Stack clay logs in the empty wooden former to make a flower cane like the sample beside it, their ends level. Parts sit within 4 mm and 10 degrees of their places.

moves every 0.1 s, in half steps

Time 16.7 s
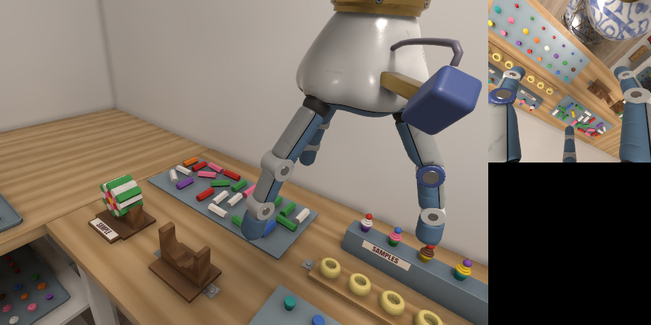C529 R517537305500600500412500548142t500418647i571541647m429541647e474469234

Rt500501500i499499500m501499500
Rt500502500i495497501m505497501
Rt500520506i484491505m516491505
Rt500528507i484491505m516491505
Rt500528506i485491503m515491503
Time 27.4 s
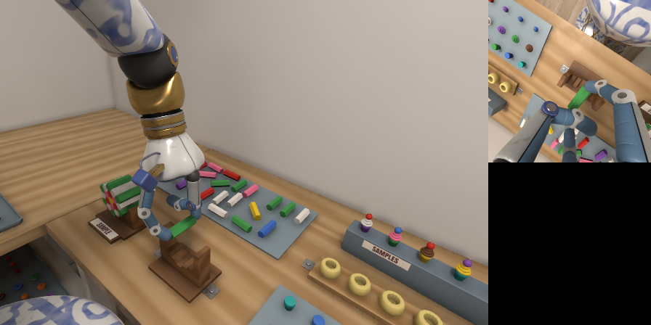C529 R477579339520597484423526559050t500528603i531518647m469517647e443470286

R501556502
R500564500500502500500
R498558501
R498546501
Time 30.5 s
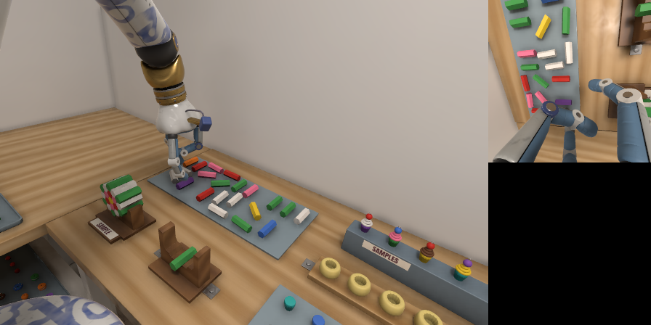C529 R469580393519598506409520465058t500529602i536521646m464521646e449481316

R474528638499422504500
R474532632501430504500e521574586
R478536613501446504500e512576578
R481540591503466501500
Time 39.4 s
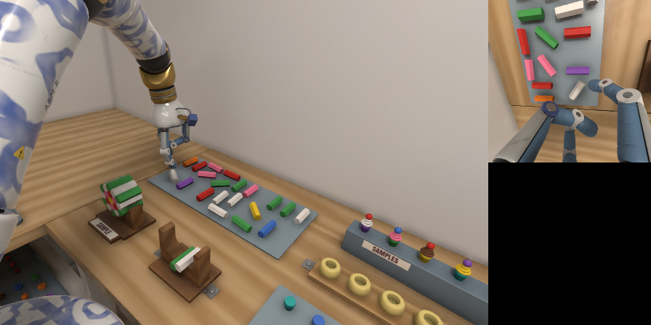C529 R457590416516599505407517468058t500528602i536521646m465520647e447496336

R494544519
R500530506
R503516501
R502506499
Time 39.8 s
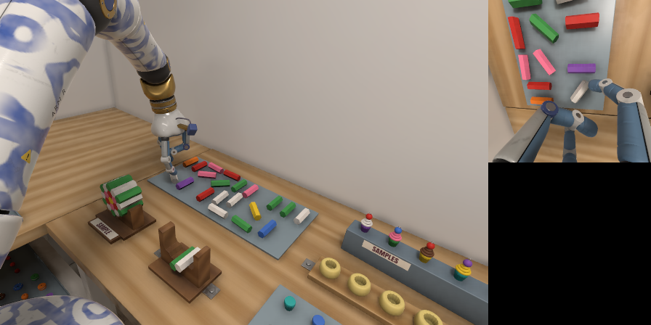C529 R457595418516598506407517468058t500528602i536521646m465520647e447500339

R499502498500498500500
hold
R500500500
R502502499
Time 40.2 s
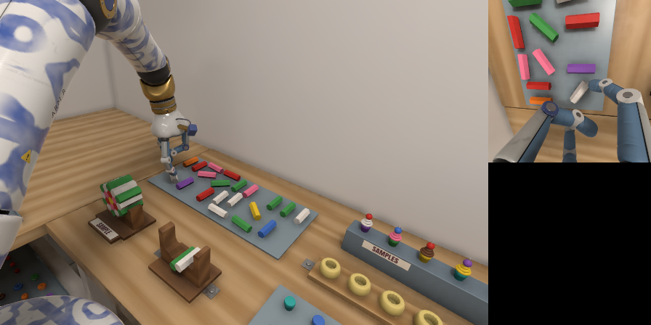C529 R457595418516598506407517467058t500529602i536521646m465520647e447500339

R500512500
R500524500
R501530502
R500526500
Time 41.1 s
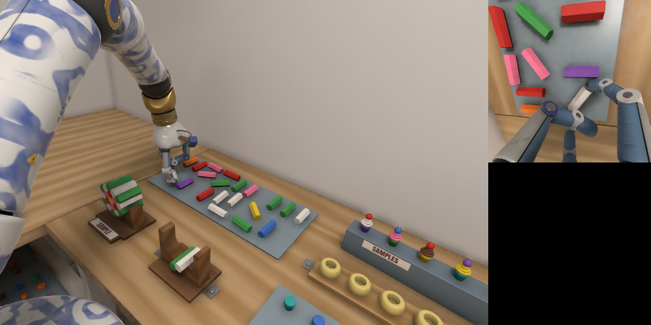C529 R457603418516598506407517467058t500529602i536521646m465520647e447503341

hold
Ri496498500m504498500
hold
Rm504498500
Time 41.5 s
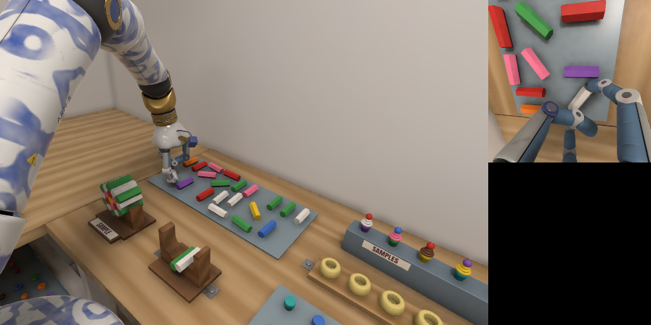C529 R457603418516598506407517467055t500528602i534520646m467519647e447503341

Ri496498500m504498500
Ri497498500m503498500
Rm504498500
Ri497498500m505498499
Ri496498500m506498499
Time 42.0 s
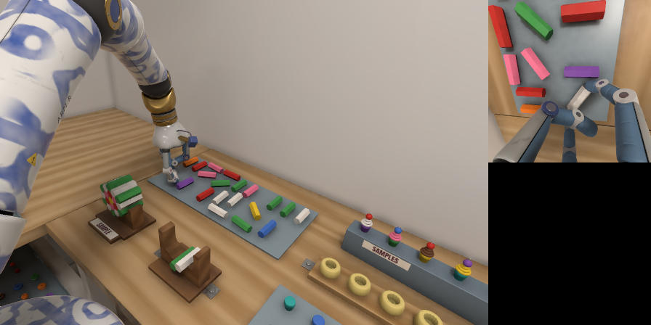C529 R457603418516598506407517467051t500528602i532517647m469517647e447503341

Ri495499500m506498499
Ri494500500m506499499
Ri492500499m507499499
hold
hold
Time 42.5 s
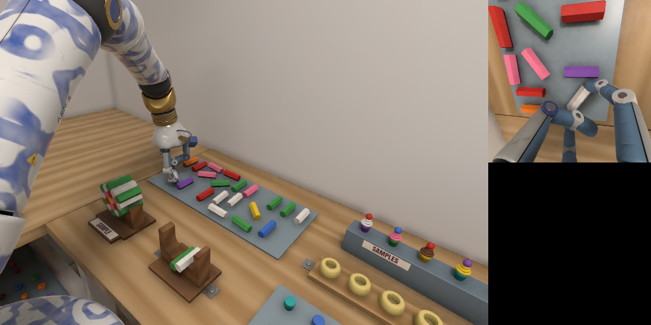C529 R457603418516598506407517467050t500529602i532518648m470517647e447503341

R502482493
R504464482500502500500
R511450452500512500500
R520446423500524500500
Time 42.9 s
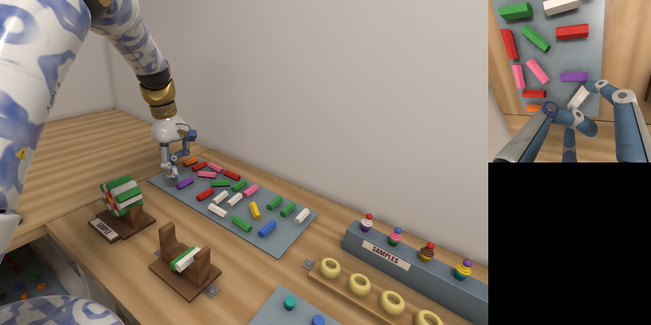C529 R459595411517598505405518473050t500528602i531518648m470517647e447497336

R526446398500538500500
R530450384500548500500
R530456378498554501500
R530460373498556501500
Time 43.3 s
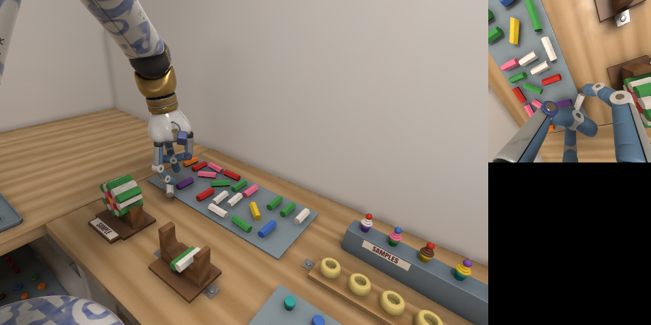C529 R465585387517598500402517506042t500528602i525517646m476516646e446482319

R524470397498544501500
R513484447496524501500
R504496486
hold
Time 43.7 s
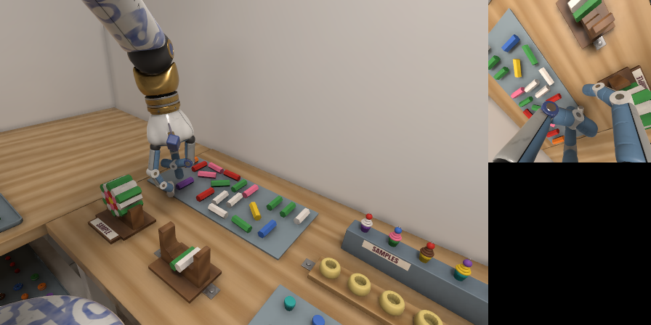C529 R467582377517599496404517521042t500529602i525517646m476516646e446477309

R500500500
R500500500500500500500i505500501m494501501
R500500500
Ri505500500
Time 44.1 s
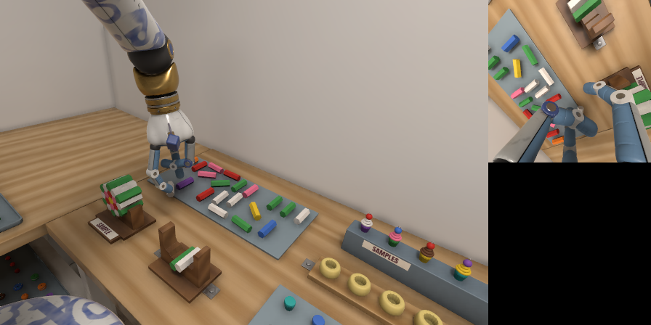C529 R467582376517599496404517521047t500528602i528517647m472516647e446477309

Ri504501500m496502500
Ri504502500m496502500
Ri504502500m496502500
Ri504502500m496502500
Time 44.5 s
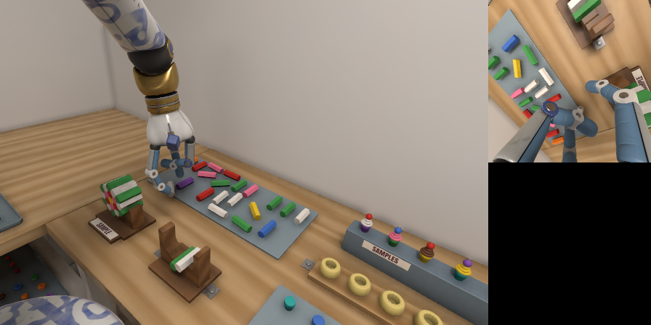C529 R467582376517599496404517521053t500529602i532519647m468518647e446477309

Ri504502500m496502500
Rm497502500
hold
hold
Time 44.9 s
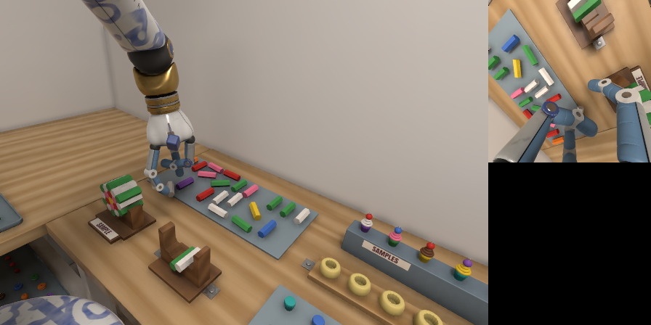C529 R467582376517599496404517521057t500528602i535520647m465520647e446477309

R494504519500494500500
R487510541500486500500
R478520571500466500500
R472526590500448500500
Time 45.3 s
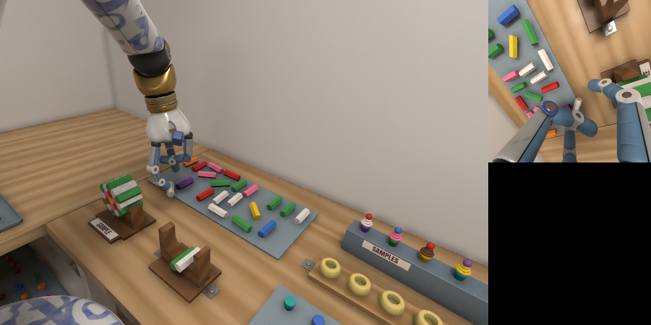C529 R464585387517599499402517504058t500529602i536520647m465520647e446481316

R471532593502444499500
R474536583502450499500
R481538555502468499500
R490536531502484499500
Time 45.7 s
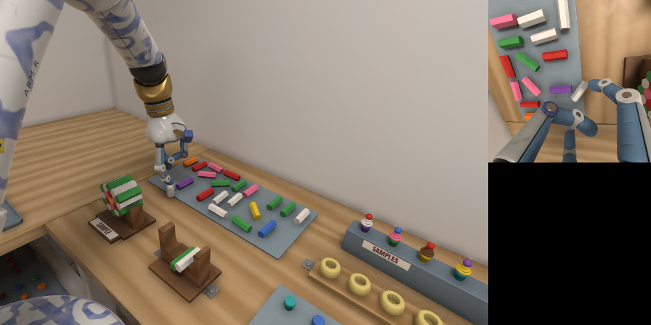C529 R459593402517598504405517475058t500528602i536520647m465520647e447489328

R494524513503494501500
R499514503
hold
hold
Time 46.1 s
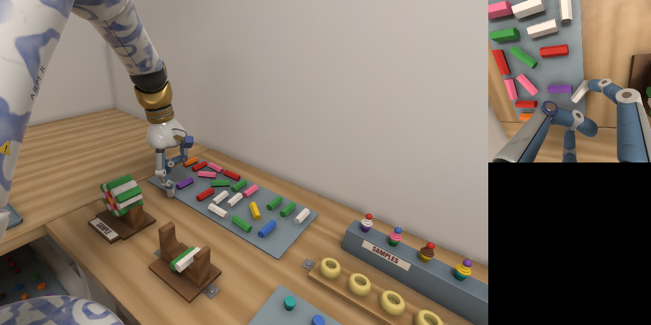C529 R458596403517599505405517474058t500528602i536520647m465520647e448491330

hold
hold
R499512498500504500500
R501526496500508500500
R501530496
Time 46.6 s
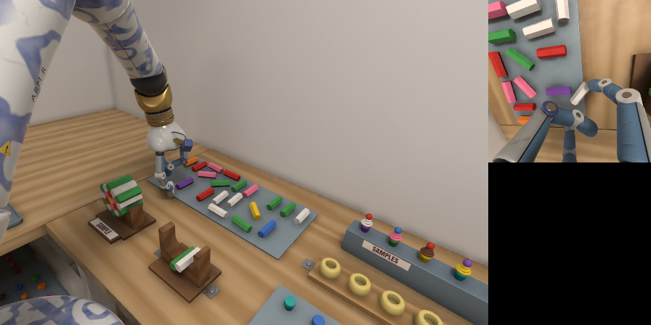C529 R458598403517599504404517476058t500529602i536520647m465520647e447492331

R499528498
R500520500
R500512500
hold
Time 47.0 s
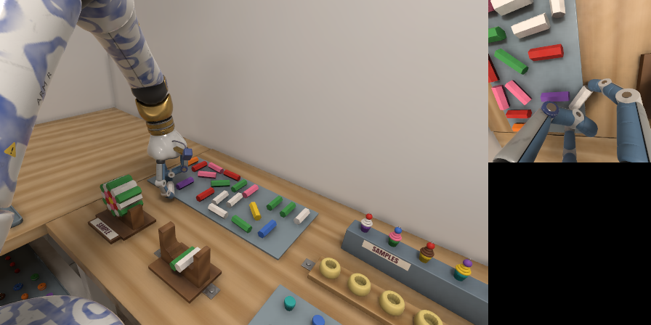C529 R458603403517599504404517477058t500528602i536520647m465520647e447493333

hold
R500500500
hold
Ri495498500m504498500
hold
Ri495497500m504498500
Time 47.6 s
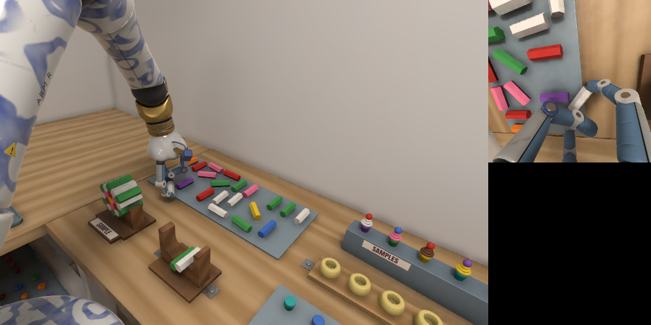C529 R458603402517599504404517477054t500528602i533519647m467519647e447493333

Ri497498500m504498500
Ri496497500m504498500
Ri495497499m505497500
Ri494497499m505497499
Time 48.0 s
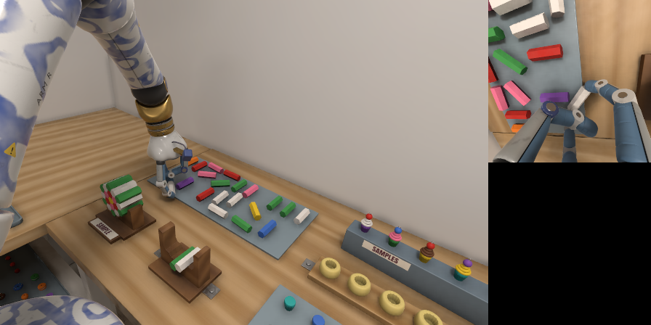C529 R458603402517599504404517477051t500529602i531517647m468518647e447493333

Ri493499499m507498499
Ri493500499
Ri493501499m508500499
hold
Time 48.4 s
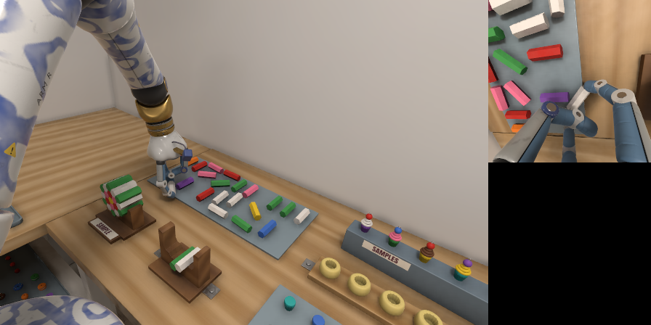C529 R458603402517599504404517477050t500528602i531517647m469517647e447493333

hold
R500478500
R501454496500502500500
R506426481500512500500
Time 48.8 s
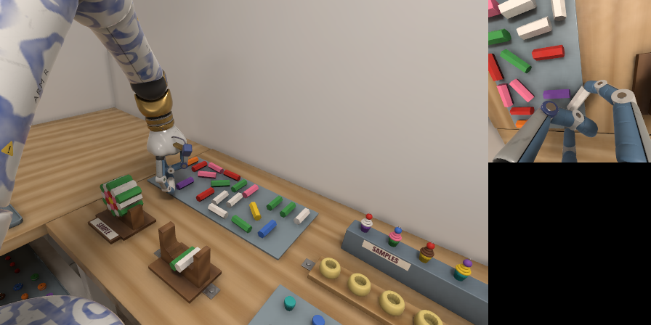C529 R458598402517599504404517478050t500529602i531517647m469517648e447491331

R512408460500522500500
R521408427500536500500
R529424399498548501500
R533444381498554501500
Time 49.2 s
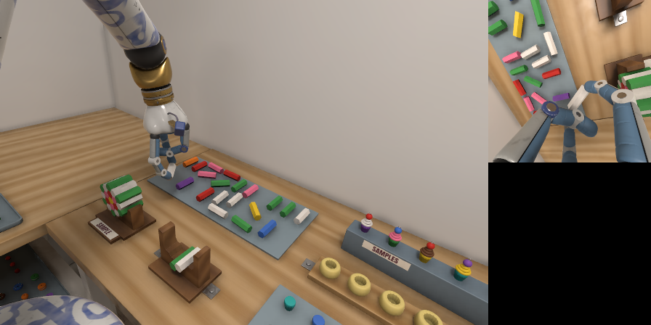C529 R463580388517599501401517501047t500528602i528517647m472517647e446480315

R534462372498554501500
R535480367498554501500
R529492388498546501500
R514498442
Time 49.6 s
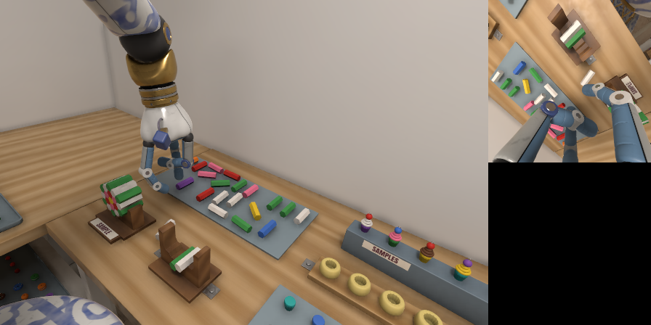C529 R469575362516599495408516537042t500528602i524517646m476517646e444472296

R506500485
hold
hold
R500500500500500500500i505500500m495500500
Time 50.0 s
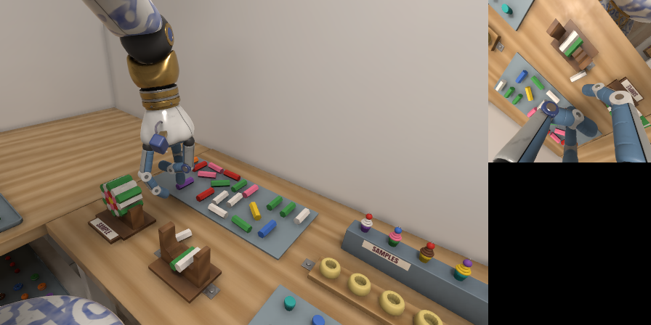C529 R470575360516599494410517539042t500529602i524517646m476517646e444472295

R500500500i506500500
Rm495501500
Ri505502500m495502500
Ri505503500m495502500
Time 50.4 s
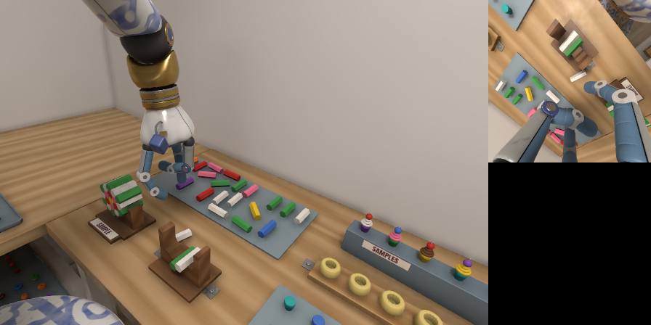C529 R470575360516599494410517539049t500528602i530517646m471517646e444472295

Ri505503500m495502500
Ri504503500m495503500
hold
hold
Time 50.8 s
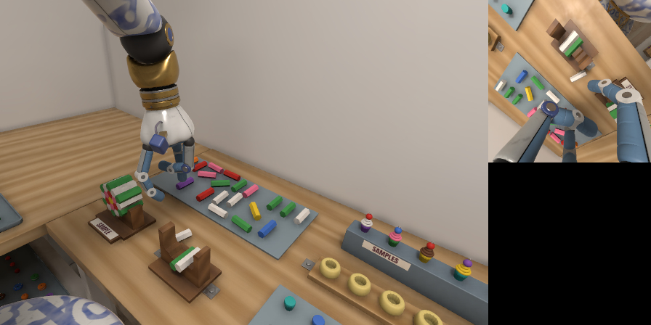C529 R470575360516599494410517539057t500529602i535521646m465520646e444472295

Ri501500500
hold
hold
R502520495501512502500
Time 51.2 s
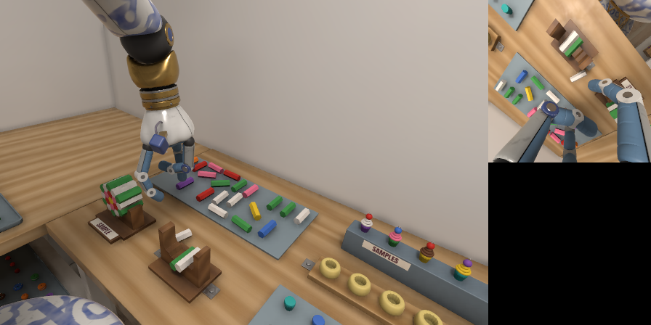C529 R470575360515599494410517540058t500528602i535520646m464521646e444472295

R505544490501528504500
R506568487505550507500
R505580484508564510500
R504572486507552508500
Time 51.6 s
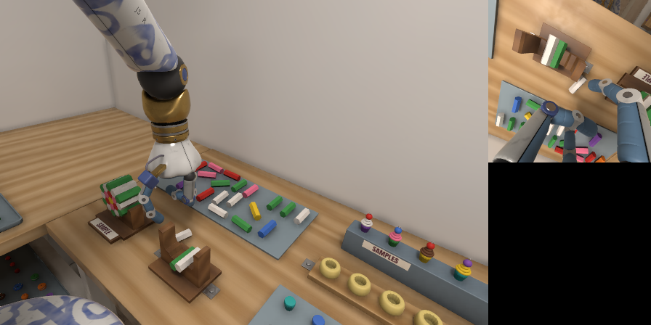C529 R471590357507599493430510571058t500529602i535520646m464521646e447474301

R502554493504528505500
R499534498503512501500
R499518498
hold
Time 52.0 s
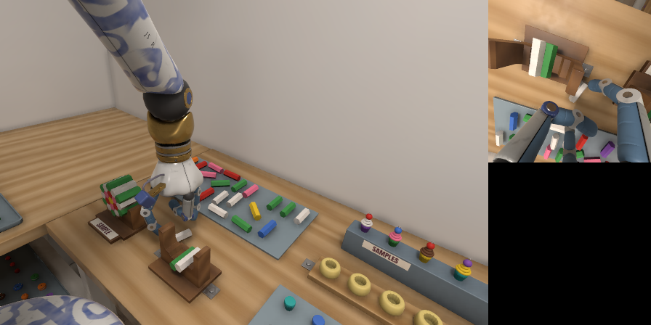C529 R471597357506600493436509577058t500528602i535520646m464521646e449476306

hold
hold
hold
hold
hold
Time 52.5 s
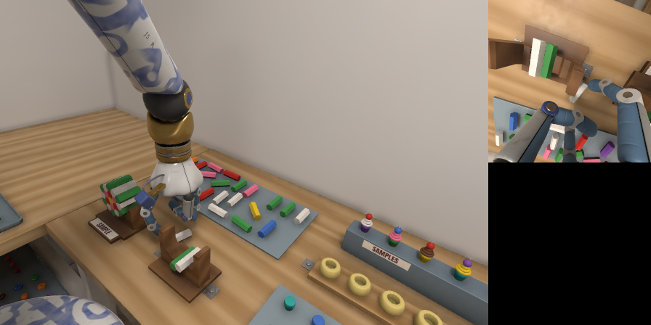C529 R471596357506600494436509576058t500528602i535520646m464521646e449476306

hold
hold
R502514499
R503528501
R501534502
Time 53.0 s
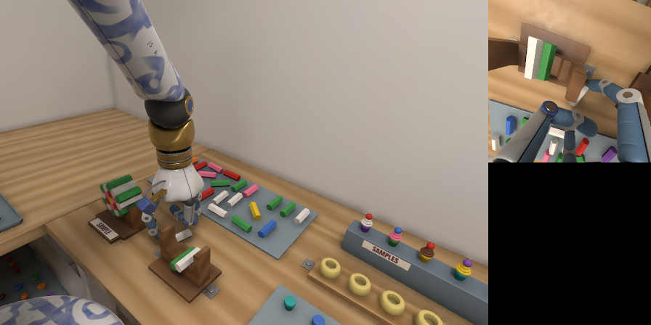C529 R471600357506600493436509576058t500529602i535520646m464521646e449477308

R500530500
R499520498
R500512500
hold
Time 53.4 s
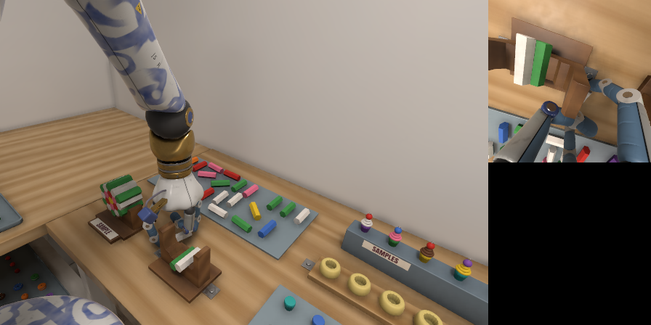C529 R471605357506600493436509576058t500528602i536520646m464521646e450479311

hold
hold
Ri497498500m504498500
hold
Ri496498500
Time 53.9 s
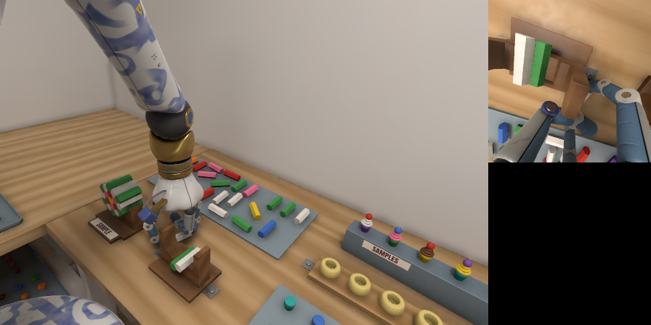C529 R471605357506600494436509576054t500528602i533519646m467519646e450479311

Ri496498500m504498500
Rm503498500
Ri497498500m503498500
Rm503498500
Ri496500501
Rm504499500
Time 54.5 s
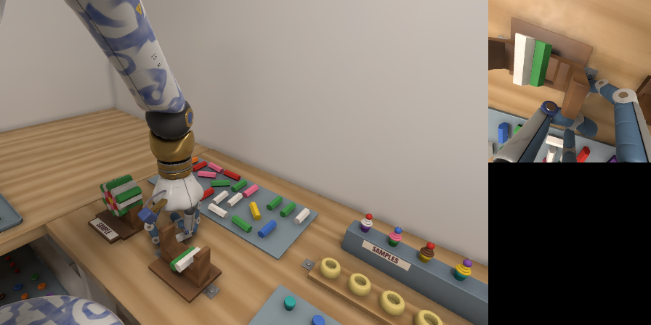C529 R471605357506600494436509576051t500528602i532517647m468517647e450479311

Ri495501501m505500500
Ri493501499m506500499
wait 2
R500496500
R500488500
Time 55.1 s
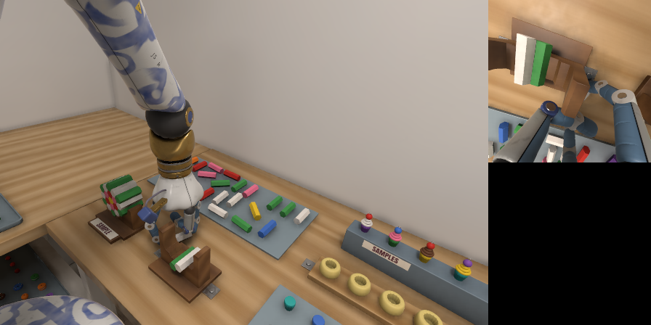C529 R471604357506600494436509576051t500529602i531518648m468518647e450479311

R500482500
R500480500
R500482500
R502488499
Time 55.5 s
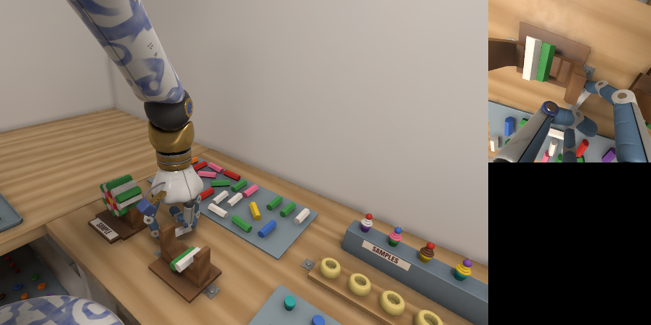C529 R471600357506600494436509576051t500528602i531519648m468518647e449477308

R502494499
hold
hold
hold
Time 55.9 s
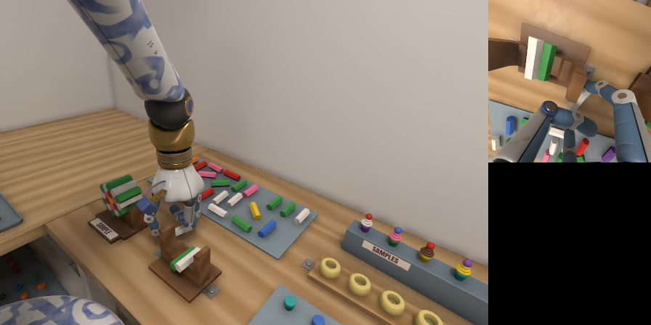C529 R471600357506600494436509576051t500528602i531519648m468518647e449477308

R500480500
R500456500
R499428498
R502410495498496501500
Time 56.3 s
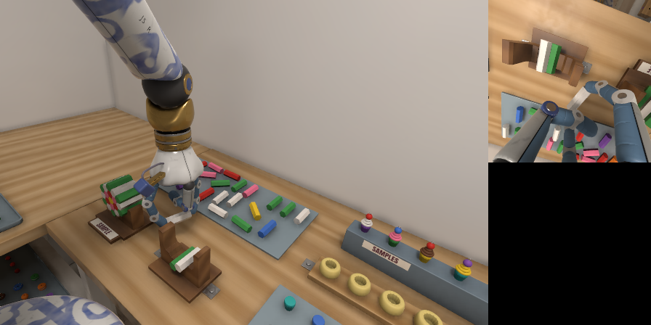C529 R471588357506600494436509576051t500529602i531519648m468518647e448474302

R505416479498490501500
R509438459500486500500
R513480440500482500500
R514518432498480501500
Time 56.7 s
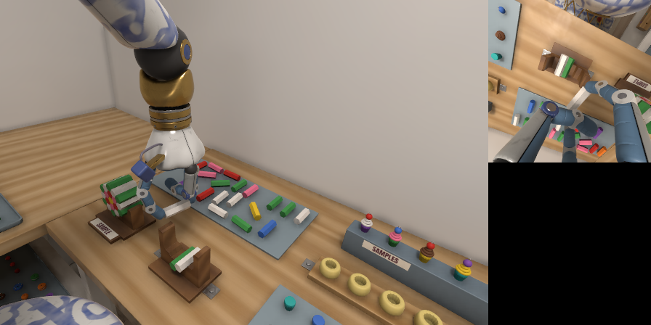C529 R473579347506600495427508568051t500528602i531519648m468518647e444471288

R513550447498482501500
R509564470498484501500
R504562488
R501550496500496500500
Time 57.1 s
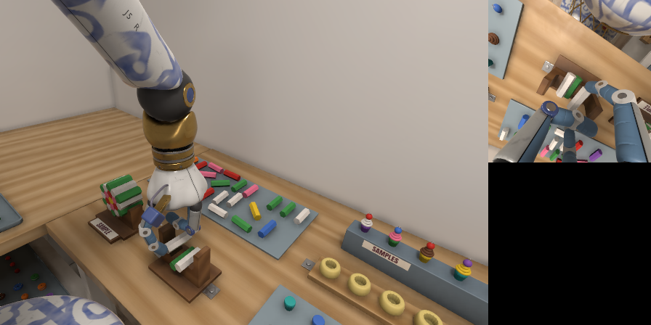C529 R475591341506600494421509561051t500529602i531519648m468518647e446471290

R499532498
R499520498
R500510500
hold
